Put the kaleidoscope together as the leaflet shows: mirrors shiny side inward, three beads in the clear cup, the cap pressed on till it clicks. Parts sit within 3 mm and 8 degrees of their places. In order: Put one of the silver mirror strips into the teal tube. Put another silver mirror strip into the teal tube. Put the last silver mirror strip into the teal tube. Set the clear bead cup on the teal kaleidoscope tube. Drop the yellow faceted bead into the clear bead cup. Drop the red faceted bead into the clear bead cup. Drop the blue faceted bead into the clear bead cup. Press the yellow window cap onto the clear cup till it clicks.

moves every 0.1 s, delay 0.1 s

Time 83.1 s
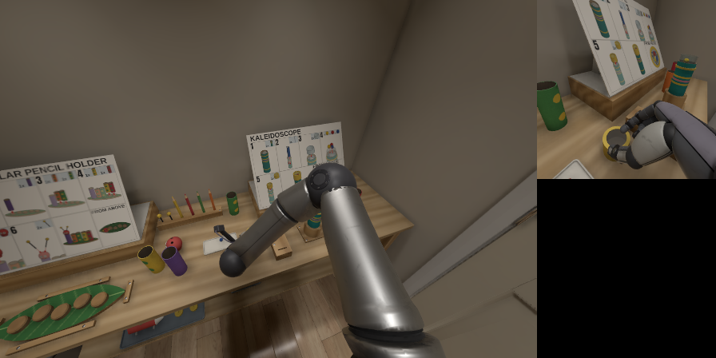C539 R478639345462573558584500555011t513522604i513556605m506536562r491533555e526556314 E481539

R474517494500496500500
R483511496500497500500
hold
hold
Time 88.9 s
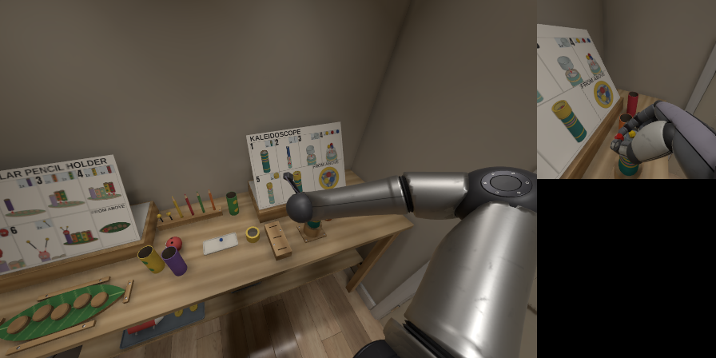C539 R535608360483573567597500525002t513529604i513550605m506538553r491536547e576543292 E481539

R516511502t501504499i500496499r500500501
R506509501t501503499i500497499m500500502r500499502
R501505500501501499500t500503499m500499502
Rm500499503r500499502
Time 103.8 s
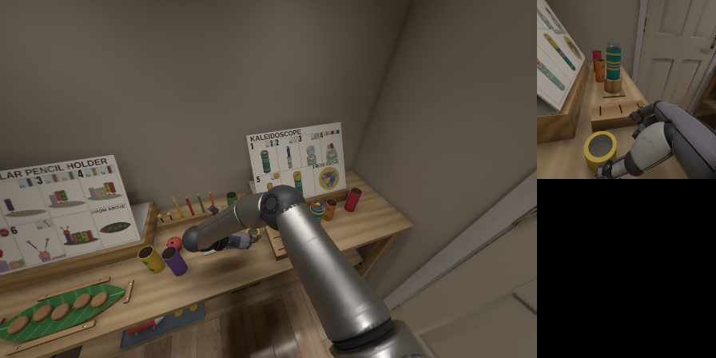C539 R481640346521573565595501469048t513498604i512581606m506537562r491534556e506566311 E481539

R501499499
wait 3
R501505505
R503511510500500499500t499505500i500497500
R504517513i500496500
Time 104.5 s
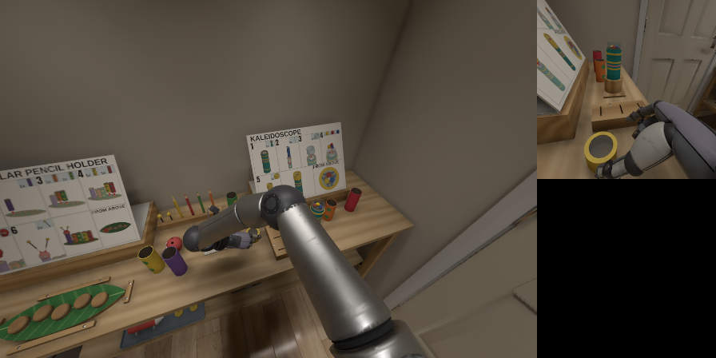C539 R482641347521573565595501469048t513498604i512581606m506537562r491534556e506566311 E481539

R504518513t500504500
R504517511t500503500
R503516509t501513500i501489500m500500498r500500498
R502515507t500503500i500498500m499500500r501500500
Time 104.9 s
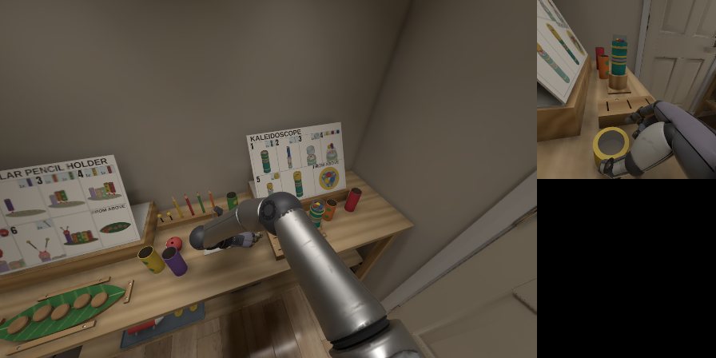C539 R483647351522573565595500469040t512503604i512577606m506537562r491534555e505571311 E481539

R502513505t500497500i500502500
R502508503t500493500m500500501r500500501
hold
Rt500498500
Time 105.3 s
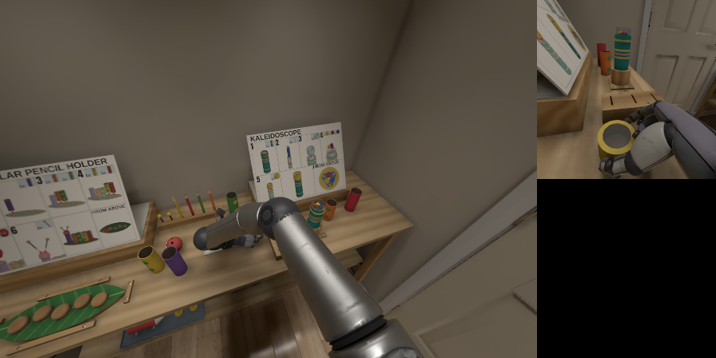C539 R484651353522573565595500469040t513503605i513576606m505537562r492534555e505575311 E481539

Rt500504500i500498500
hold
Ri500498500
Rt500503500i500498500
Rt500503500i500498500
Ri500498500
Rt500503500i500498500
Rt500503500i500497500
Rt500503500
Rt501515498i501485499m500500498r500500498
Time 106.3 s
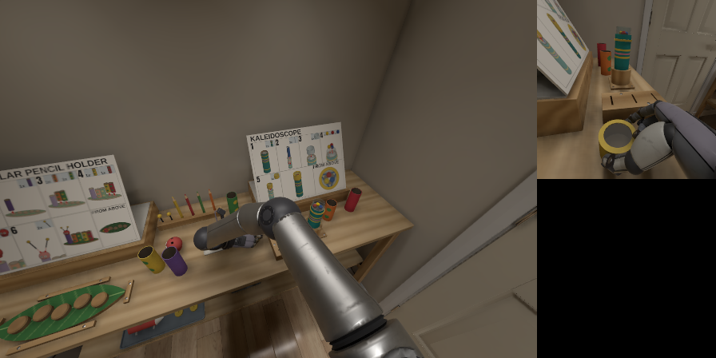C539 R484651353522573565595500469033t513509605i513572606m505537562r492534555e505575311 E481539

Rt502527495i502473496m500500497
Rt502530493i503470494r500500497
Rt502532491i503468492m500500497
Rr500500498
Rm500500497r500500498
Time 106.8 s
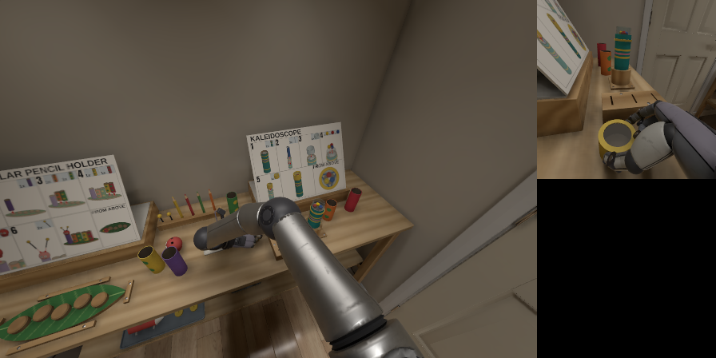C539 R484651353522573565595500469028t513512605i512570606m505537559r492534553e505575311 E481539

R499500499r500500498
hold
Rm500500498r500500498
hold
R500495499
R500486499i505468492m500501498r500501498
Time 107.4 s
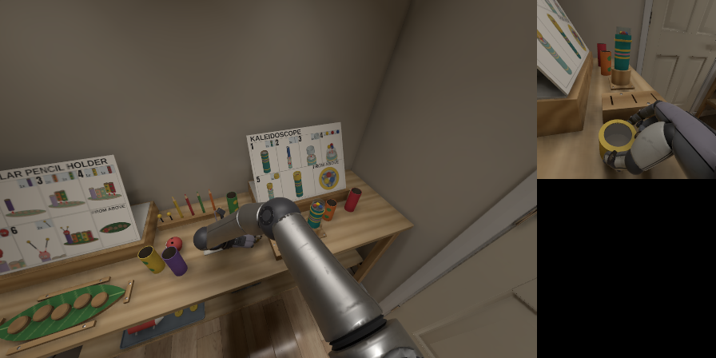C539 R484651353522573565595500469028t513512605i511570605m505537555r492534549e505575311 E481539

R504475500500499500500
R511465501500497500500
R522458502500495500500
R532453503500493500500t501531491r500501499
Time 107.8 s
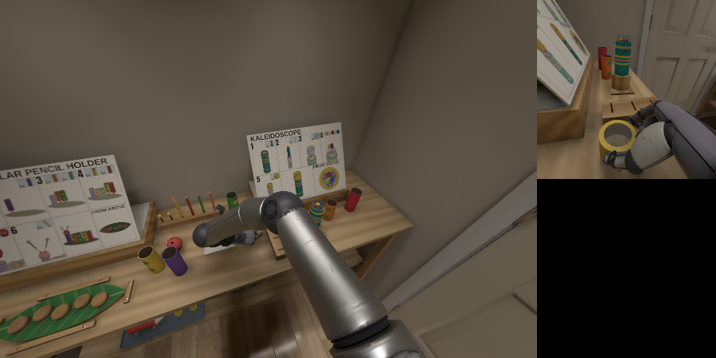C539 R485645353521573565595500470029t513512605i511570606m505538553r492535547e507570312 E481539

R539451503500491500500
R543450503500490499500
R543450503500490499500
R543450503500490499500
